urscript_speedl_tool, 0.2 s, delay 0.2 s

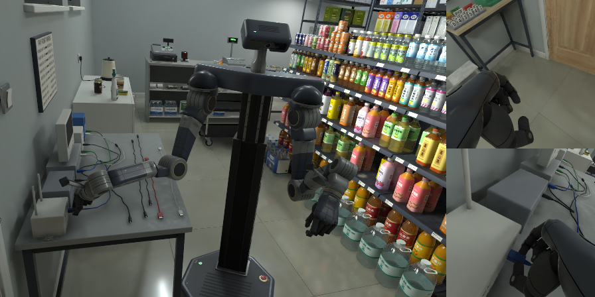R -488 719 1026, -36 93 -8, -40 -7 91, 3, tips 18 33 107, 18 57 110, 7 45 63, -10 43 56, -22 42 51. L 330 598 854, -34 94 7, 21 1 98, 12, tips 18 -28 107, 17 -67 108, 6 -43 74, -10 -40 66, -21 -39 60. Base. Camera 752, 4 37 93, 99 -10 0

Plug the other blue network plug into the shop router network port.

speedl(in_tool([0.005, 0.000, 0.002, 0.00, 0.00, 0.00]), a=5) # right
rq_move(255) # right
set_thumb([0.000, 0.000, 0.000]) # right
set_index([0.000, 0.000, 0.000]) # right
set_middle([0.000, 0.000, 0.000]) # right
set_ring([0.000, 0.000, 0.000]) # right
set_little([0.000, 0.000, 0.000]) # right
speedl(in_tool([-0.002, 0.000, 0.000, 0.00, 0.00, 0.00]), a=5) # left
rq_move(222) # left
set_thumb([0.000, 0.000, 0.000]) # left
set_index([0.000, 0.000, 0.000]) # left
set_middle([0.000, 0.000, 0.000]) # left
set_ring([0.000, 0.000, 0.000]) # left
set_little([0.000, 0.000, 0.000]) # left
set_base([0.000, 0.000, 0.00])
